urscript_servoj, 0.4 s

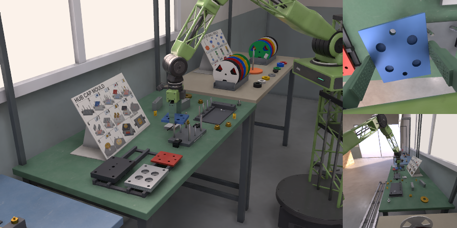R joints -11 56 91 0 34 43, 934 165 126, 0 0 -100, -54 -84 0, 92. Torso joints 816. Base. Camera 1339 1741 788, -22 -90 -37, -97 24 -2
servoj([-0.1874, 0.9744, 1.5806, -0.0011, 0.5885, 0.7570])
rq_move(30)
set_torso([0.816])
set_base([0.000, 0.000, 0.0000])

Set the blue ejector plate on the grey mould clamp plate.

servoj([-0.1880, 0.9741, 1.5799, -0.0018, 0.5901, 0.7580])
rq_move(61)
set_base([-0.062, -0.066, 0.0373])
